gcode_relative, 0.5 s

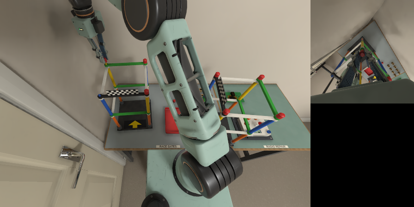R 505 384 417, 0 0 -100, 92 -39 0, 18. Base. Head 0 57. Camera -10 135 807, 54 0 -84, 0 -100 0

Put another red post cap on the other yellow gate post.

G91 G1 X1.3 Y1.1 Z-10.2 A0.0 B0.0 C0.0 S12.7
